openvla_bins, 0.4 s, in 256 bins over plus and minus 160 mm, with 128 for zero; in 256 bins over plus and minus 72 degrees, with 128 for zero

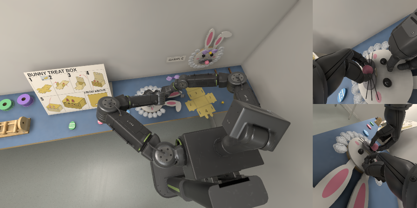R 56 -46 1116, -10 41 91, -98 9 -15, 0, tips 28 66 79, 24 92 102, 5 34 54, -9 31 49, -19 31 46. L -44 -39 1064, -7 41 91, 58 76 -30, 23, tips 13 -21 104, 20 -56 105, 5 -56 106, -8 -33 55, -18 -33 50. Base. Camera 1019, 7 -40 -91

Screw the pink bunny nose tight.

128 128 128 128 128 128 0 128 128 128 128 128 128 128 128 128 128 128 128 128 128 128 128 129 129 122 160 200 19 128 125 127 128 129 127 128 130 127 128 128 126 128 128 126 128 128 128
